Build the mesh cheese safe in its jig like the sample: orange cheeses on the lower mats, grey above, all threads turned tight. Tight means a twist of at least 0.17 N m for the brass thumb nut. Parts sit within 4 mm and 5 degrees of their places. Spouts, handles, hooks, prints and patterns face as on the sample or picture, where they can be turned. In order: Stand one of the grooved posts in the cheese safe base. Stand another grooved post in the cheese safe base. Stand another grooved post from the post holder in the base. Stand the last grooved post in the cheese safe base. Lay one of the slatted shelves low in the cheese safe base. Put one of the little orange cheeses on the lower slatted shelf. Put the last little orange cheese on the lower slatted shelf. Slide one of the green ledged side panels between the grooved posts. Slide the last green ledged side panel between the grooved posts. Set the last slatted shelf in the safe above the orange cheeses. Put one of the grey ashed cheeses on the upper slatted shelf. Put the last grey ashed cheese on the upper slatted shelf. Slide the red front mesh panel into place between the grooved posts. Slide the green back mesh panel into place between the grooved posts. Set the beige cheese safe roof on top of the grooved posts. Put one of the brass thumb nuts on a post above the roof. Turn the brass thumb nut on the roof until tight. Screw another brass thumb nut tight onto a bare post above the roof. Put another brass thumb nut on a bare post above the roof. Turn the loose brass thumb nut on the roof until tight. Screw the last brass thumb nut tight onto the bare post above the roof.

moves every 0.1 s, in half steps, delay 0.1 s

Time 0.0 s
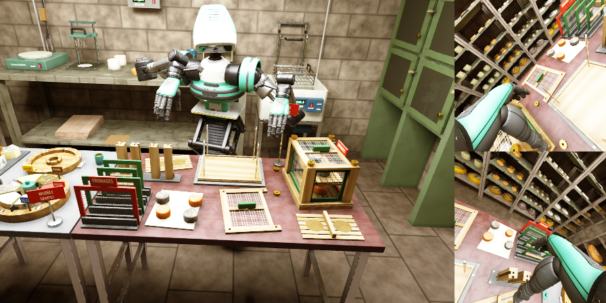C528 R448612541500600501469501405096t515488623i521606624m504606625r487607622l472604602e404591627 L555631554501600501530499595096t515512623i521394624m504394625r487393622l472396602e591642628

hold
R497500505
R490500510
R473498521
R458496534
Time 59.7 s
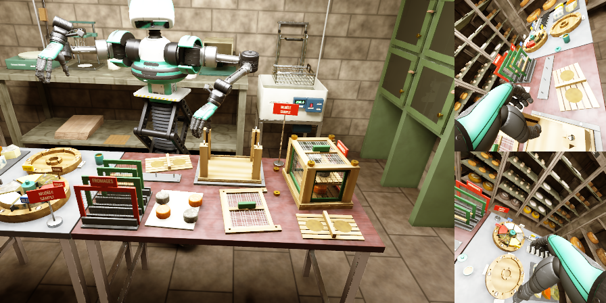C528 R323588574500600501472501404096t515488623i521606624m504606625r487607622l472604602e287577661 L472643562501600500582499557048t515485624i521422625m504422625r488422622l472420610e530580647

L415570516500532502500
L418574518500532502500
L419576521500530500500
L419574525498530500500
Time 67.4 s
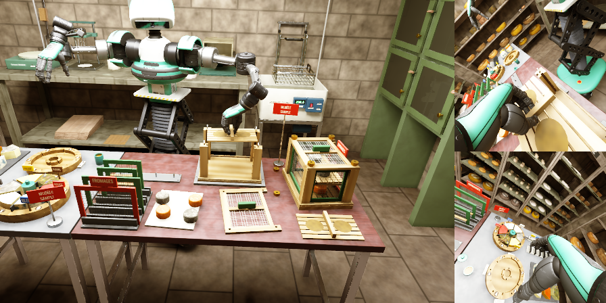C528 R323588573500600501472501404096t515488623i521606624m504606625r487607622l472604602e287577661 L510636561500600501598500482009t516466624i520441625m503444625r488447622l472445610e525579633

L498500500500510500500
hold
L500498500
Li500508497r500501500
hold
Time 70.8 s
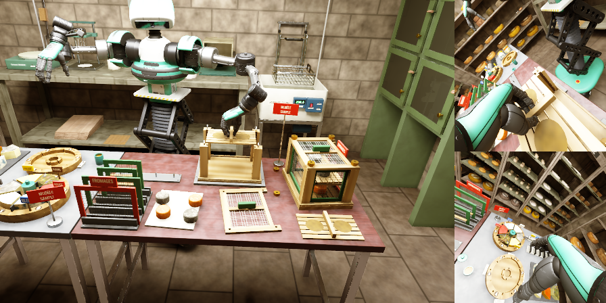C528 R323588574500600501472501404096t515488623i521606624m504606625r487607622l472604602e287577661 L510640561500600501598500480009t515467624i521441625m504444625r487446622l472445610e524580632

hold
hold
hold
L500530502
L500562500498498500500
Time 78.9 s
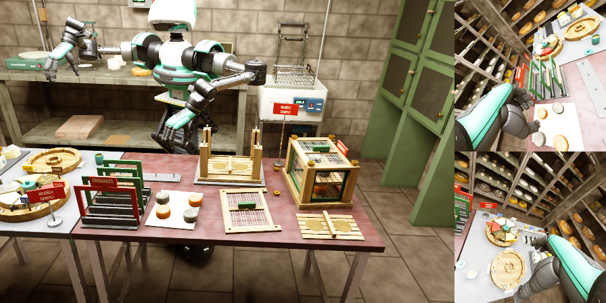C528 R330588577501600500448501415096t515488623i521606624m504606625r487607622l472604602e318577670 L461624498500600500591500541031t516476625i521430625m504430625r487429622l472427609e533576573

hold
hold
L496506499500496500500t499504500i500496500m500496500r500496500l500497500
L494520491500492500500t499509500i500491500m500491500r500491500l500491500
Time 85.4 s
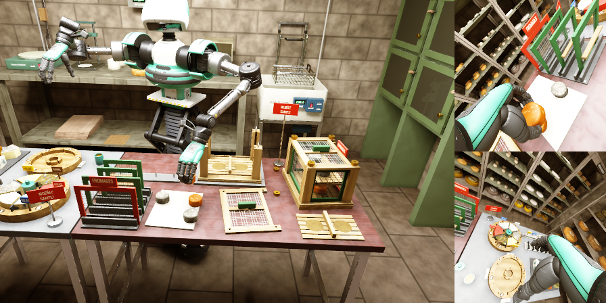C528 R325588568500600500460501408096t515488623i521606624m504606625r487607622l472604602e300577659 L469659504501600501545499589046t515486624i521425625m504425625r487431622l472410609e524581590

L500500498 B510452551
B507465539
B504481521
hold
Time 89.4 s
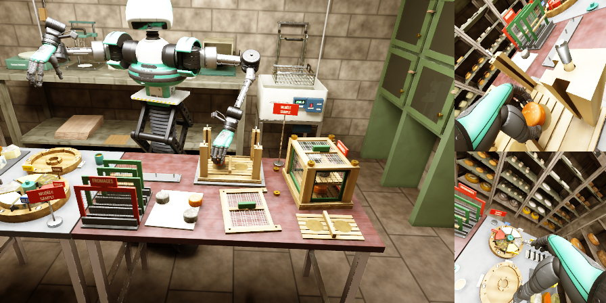C528 R322588560500600501471501404096t515488623i521606624m504606625r487607622l472604602e287577648 L497673561501600501551499586046t515486624i521425625m504425625r487431622l472410609e532580648

hold
hold
hold
L500508500t502489499m500504500
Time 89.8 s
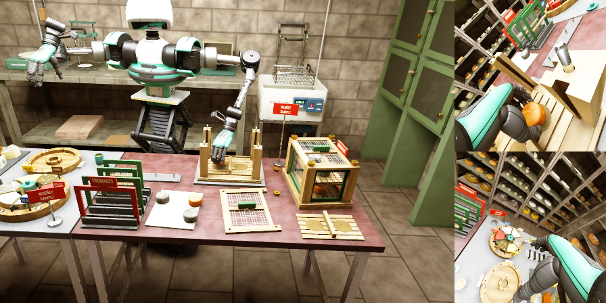C528 R322588560500600501471501404096t515488623i521606624m504606625r487607622l472604602e287577648 L497673561501600501551499586046t515486624i521425625m504425625r487431622l472410609e532581648

L500518500
L498520502
L500514500
L500508500
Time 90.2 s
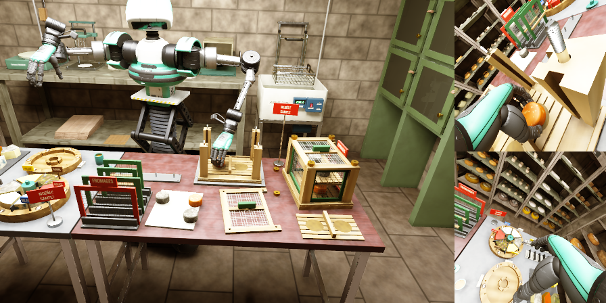C528 R322588560500600501471501404096t515488623i521606624m504606625r487607622l472604602e287577648 L497677561501600501551499586046t516486625i521425625m503425626r487431622l472410609e532581646

L500502500t500488498
hold
hold
Lt500494500i500504500m500502500
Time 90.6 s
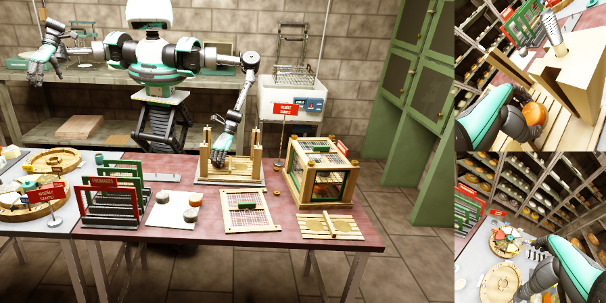C528 R322588560500600501471501404096t515488623i521606624m504606625r487607622l472604602e287577648 L497677561501600501551499586045t516486624i521425625m503425626r487431622l472410609e532581646

Lt500500501i500501500m500501500
Lt500501500i500499500m500499500r500499500l500499500
Lt500501500i500498500m500498500r500498500l500498499
Lt500501500i500497500m500497500r500497500l500497499
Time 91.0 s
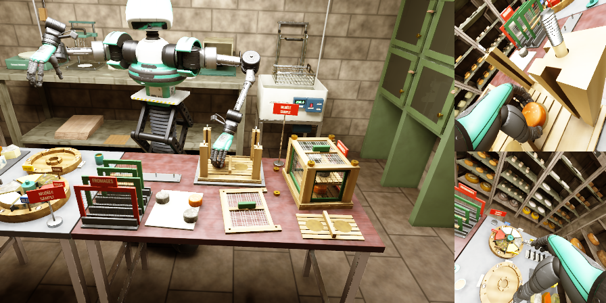C528 R322588560500600501471501404096t515488623i521606624m504606625r487607622l472604602e287577648 L497677561501600501551499586050t516488625i521423625m503424626r487430622l473410609e532581646

Lt500502500i500497500m500497500r500496500l500496499
Lt500507500i500491500m500490500r500488500l500492497
Lt500509500i500489500m500488500r500482500l500492496
Lt499506500i500491500
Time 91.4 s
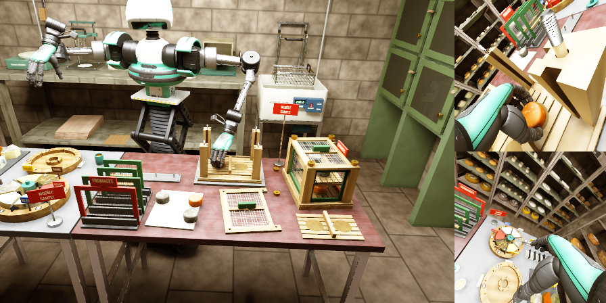C528 R322588560500600501471501404096t515488623i521606624m504606625r487607622l472604602e287577648 L497677561501600501551499586065t516494625i522414626m503414626r487417622l473404606e532581646

Ll499497499
Ll499499499
Ll499500500
Ll500502501
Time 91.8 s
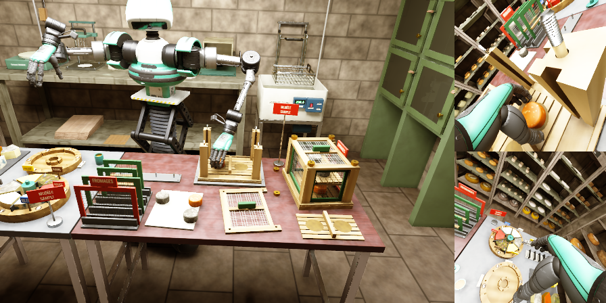C528 R322588560500600501471501404096t515488623i521606624m504606625r487607622l472604602e287577648 L497677561501600501551499586072t515497625i522410626m503410626r487410622l472403606e532581646

L500498500l500503501
L500494500l500504502
L502486498l500503501
L503470493500498500500l500503501
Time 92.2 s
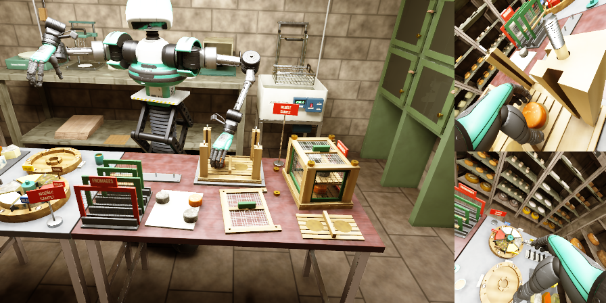C528 R322588560500600501471501404096t515488623i521606624m504606625r487607622l472604602e287577648 L497676561501600500551499586072t515497625i522410626m503410626r487410622l472406608e532581647

L504450489500496500500l500501501
L507430482500492500500l500501501
L509416474500490500500
L511416461500486500500l501500500e500504510
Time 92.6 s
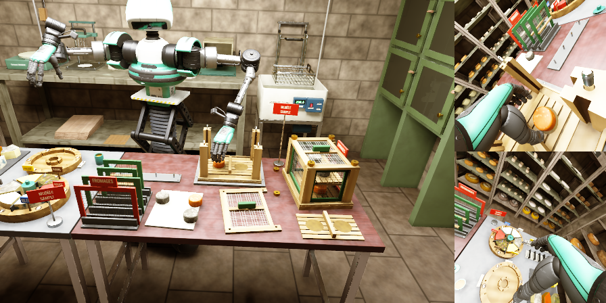C528 R322588560500600501471501404096t515488623i521606624m504606625r487607622l472604602e287577648 L499663558501600500547499589072t515497625i522410626m503410626r487410622l472409608e532579651

L513428449500482500500l500499500e500504490
L514452434500476500500e500504465
L513476420500470500500
L508506415500466500500
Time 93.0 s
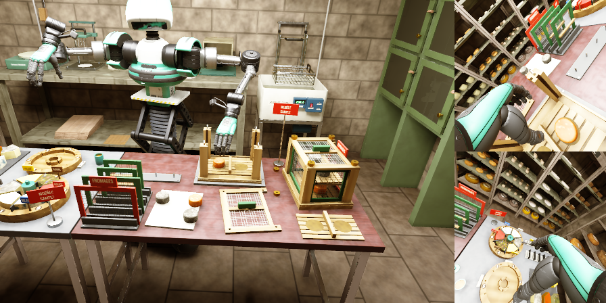C528 R322588560500600500471501404096t515488623i521606624m504606625r487607622l472604602e287577648 L501652545500600501532499595072t515497625i522410626m503410626r487410622l472408608e532580645

L503522410500464500500
L494532412500462498500
L485536411498462498500
L478536415498462498500
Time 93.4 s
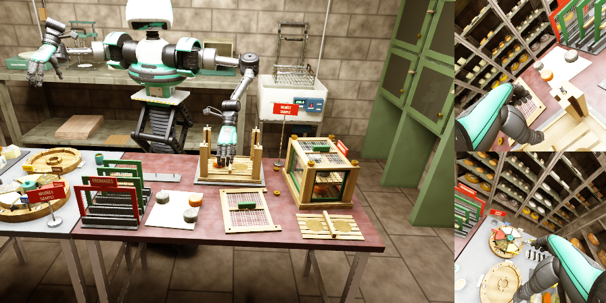C528 R322588560500600500471501404096t515488623i521606624m504606625r487607622l472604602e287577648 L501658525500600501503499600072t515497625i522410626m503410626r487410622l472408608e528580626

L468536418498462500500
L459536422498462498500
L449536424500462498500
L442536428500462498500e427514406
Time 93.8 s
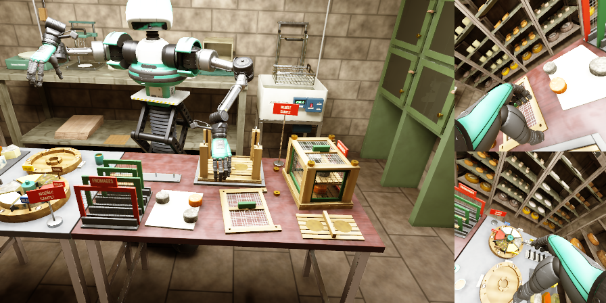C528 R322588560500600500471501404096t515488623i521606624m504606625r487607622l472604602e287577648 L494664511500600501479499598072t515497625i522410626m503410626r487410622l472408608e518583607

L434536431500464498500e418514412
L433532437498466498500
L440530450498470498500
L452522462500478500500
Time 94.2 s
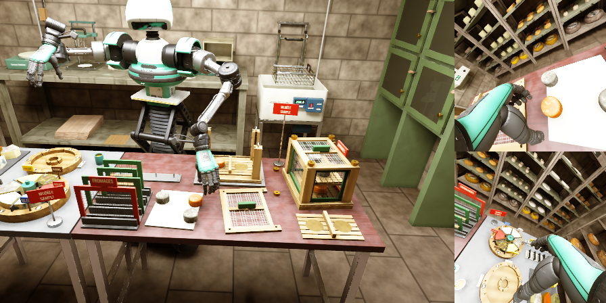C528 R322588560500600501471501404096t515488623i521606624m504606625r487607622l472604602e287577648 L481671498500600500457500590072t515497625i522410626m503410626r487410622l472408608e502587591

L467514476500486500500
L481506487500492500500
hold
hold
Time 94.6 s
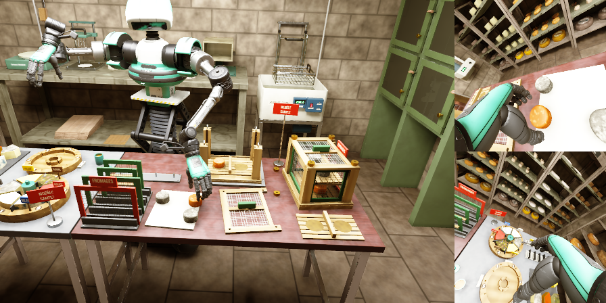C528 R322588560500600501471501404096t515488623i521606624m504606625r487607622l472604602e287577648 L477673494500600501450499587072t515497625i522410626m503410626r487410622l472408608e496589587

hold
L500500500
hold
L500512500t500497500i499504500m501505500r500504500l500507501
L500530500
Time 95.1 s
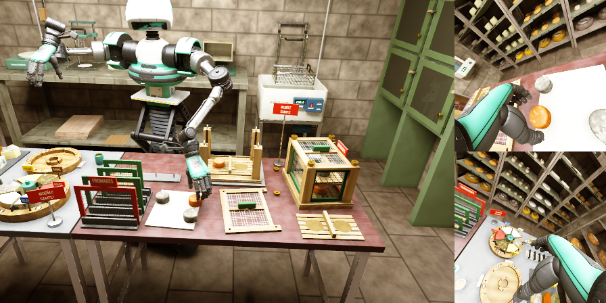C528 R322588560500600501471501404096t515488623i521606624m504606625r487607622l472604602e287577648 L477674494500600501450499587070t515496625i521411626m504411626r487411622l472410609e495589587

L500542500t500497500i500504500m500505500r500504500l500507500
L500542500t500497500i500504500m500505500r500505500l500505500
L500530500498500498500t500497500i500504500m500505500r500505500l500505500
Lt500497500i500504500m500506499r500505500l500506500
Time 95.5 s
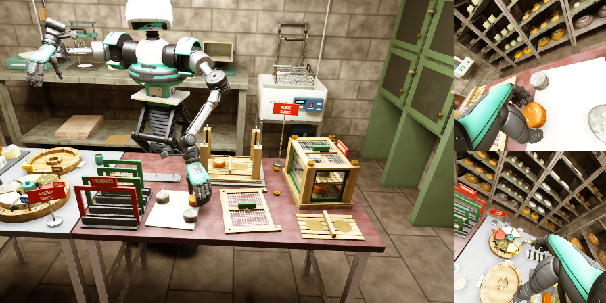C528 R322588560500600501471501404096t515488623i521606624m504606625r487607622l472604602e287577648 L477682494501600500450500587059t515492625i521417626m504419626r488418622l472420609e492593586

Lt500496500i500505500m500506499r500505500l500505500
Li500505500m500506500r500505500l500506500
Lt500496500i500505500m500505500r500505500l500506500
Lt500496500i500505500m500505500r500505500l500506500
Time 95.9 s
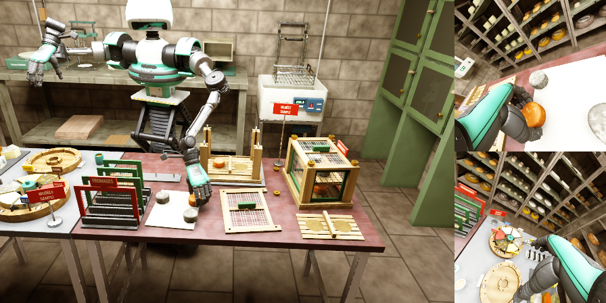C528 R322588560500600501471501404096t515488623i521606624m504606625r487607622l472604602e287577648 L477682494501600500450501587051t515489625i521422626m504424626r488423622l472426609e492594586

Lt500500499i500506500m500500499r500506500l500505500
Lt500499500i500501500m500501500r500506500l500502500
Lt500494500i500502500m500502500l500499500
Lt501488499i500503499m500503499
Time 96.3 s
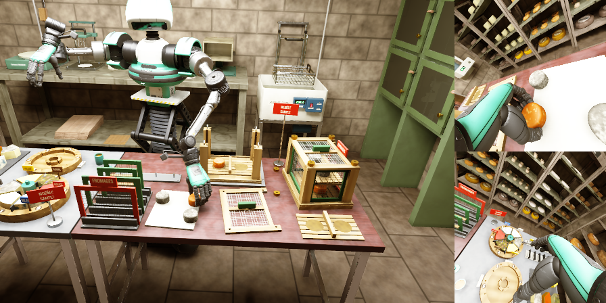C528 R322588560500600501471501404096t515488623i521606624m504606625r487607622l472604602e287577648 L477682494501600500450501587049t515489625i521425626m504425626r488430622l472430609e492594586

L500496502t501486499i500505499m500504499
L503492506i500506499
L511478514t500487499i500509499m500507499r500502500l500502500
L519462525t500488499e539468515
L530446539e558460528
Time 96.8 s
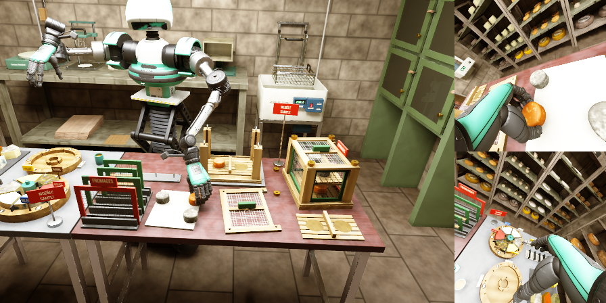C528 R322588560500600501471501404096t515488623i521606624m504606625r487607622l472604602e287577648 L479678497501600500450501587046t515487625i521426626m504426626r488432622l472430609e497590588

L538434552
L547428564
L552422570
L555424575
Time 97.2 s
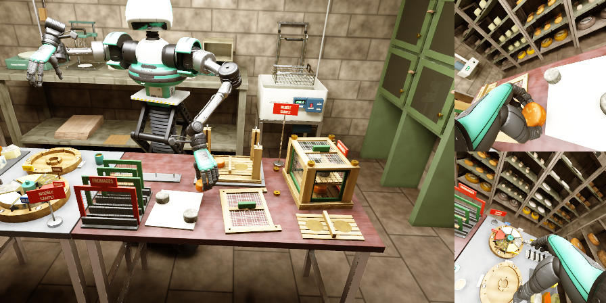C528 R322588560500600501471501404096t515488623i521606624m504606625r487607622l472604602e287577648 L487665509501600499450501587046t515487625i521426626m504427626r488432622l472431609e512583600

L560428578
L560436582
L563444586
L566454589
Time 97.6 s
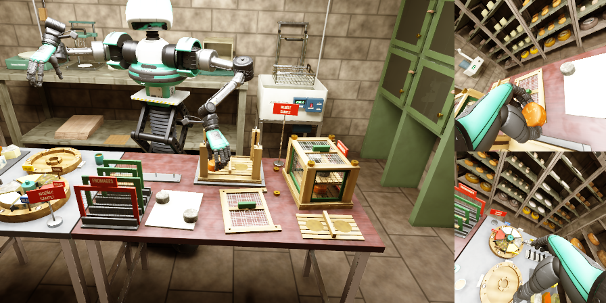C528 R322588560500600501471501404096t515488623i521606624m504606625r487607622l472604602e287577648 L497653523501600499450501587046t515487625i521426626m504427626r488432622l472431609e526580620

L568462593
L568474593e530502616
L568488591e520508614
L562510582
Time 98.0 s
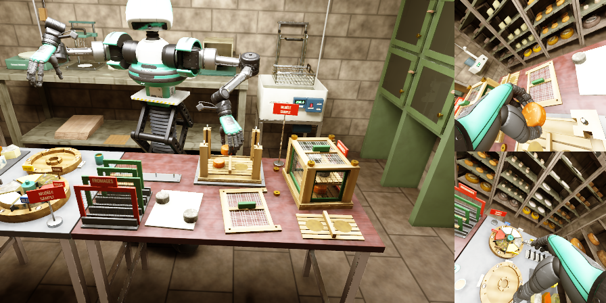C528 R322588560500600501471501404096t515488623i521606624m504606625r487607622l472604602e287577648 L510646542501600499451501587046t515487625i521426626m504427626r488432622l472431609e532581643

L552534570
L541562557
L533584545
L526590532e501504506
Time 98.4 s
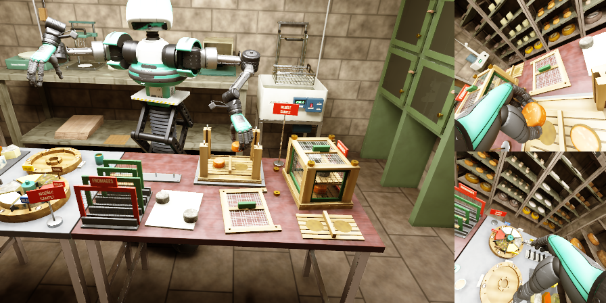C528 R322588560500600501471501404096t515488623i521606624m504606625r487607622l472604602e287577648 L520655555501600500451501587046t515487625i521426626m504427626r488432622l472431609e532580655

L519584523e500508492
L511564516e500510488
L507548513502500500500
L503522506
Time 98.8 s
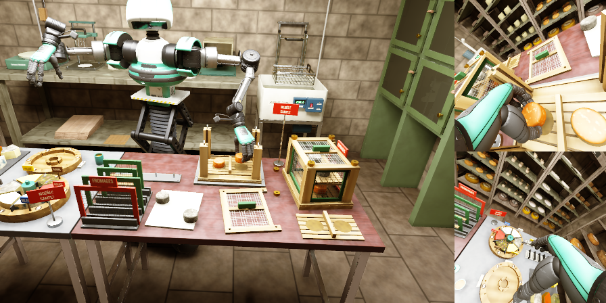C528 R322588560500600501471501404096t515488623i521606624m504606625r487607622l472604602e287577648 L524671560501600500451501587046t515487625i521426626m504427626r488432622l472431609e532582653

hold
L500500500
hold
L500498500
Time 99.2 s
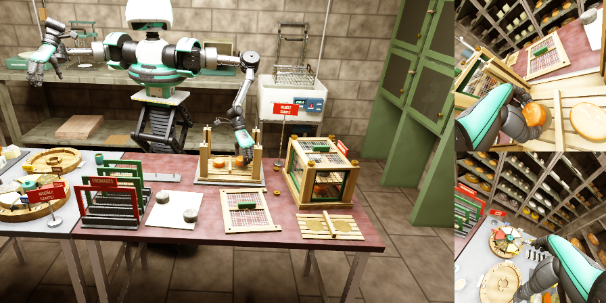C528 R322588560500600501471501404096t515488623i521606624m504606625r487607622l472604602e287577648 L524673560501600500451500587046t515487625i521426626m504427626r488432622l472431609e532582652

L500498500
L500506500
L500516498
L500518498
L500514500
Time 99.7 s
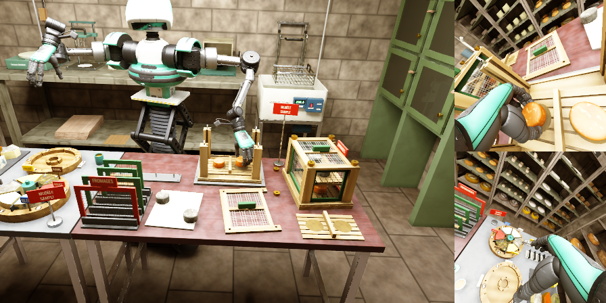C528 R322588560500600501471501404096t515488623i521606624m504606625r487607622l472604602e287577648 L524675560501600500451500587046t515487625i521426626m504427626r488432622l472431609e532582650

L500508500
hold
hold
hold
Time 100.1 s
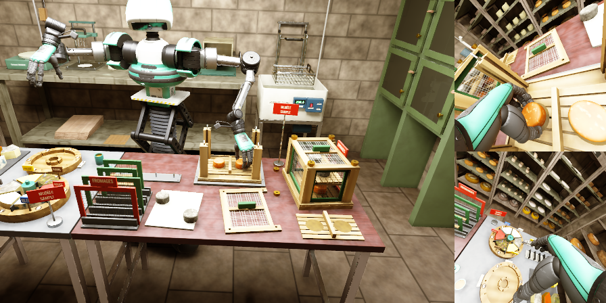C528 R322588560500600501471501404096t515488623i521606624m504606625r487607622l472604602e287577648 L524677560501600500451500587046t515487625i521426626m504427626r488432622l472431609e532582650

Lt500493499i500503499m500503499
Lt500501500i500501500m500501500
Li500499500m500499500r500499500l500499500
Lt500501500i500498500m500498500r500498500l500498500
Lt500501500i500497500m500497500r500497500l500497500
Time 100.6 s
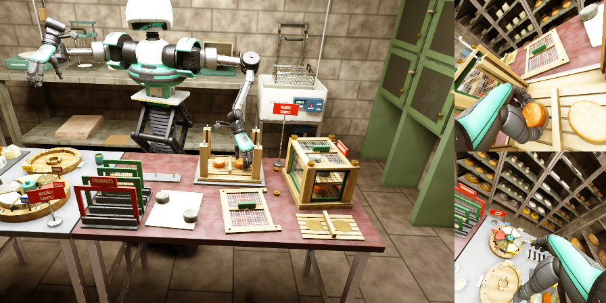C528 R322588560500600501471501404096t515488623i521606624m504606625r487607622l472604602e287577648 L524677560501600500451500587050t515490625i521424626m504425626r488432622l472430609e532582650

Lt500502500i500497500m500497500r500496500l500496500
Lt500507500i500491500m500490500r500488500l500487500
Lt500507500i500489500m500488500r500486500l501484500
Lt500503500r500486500l500485499
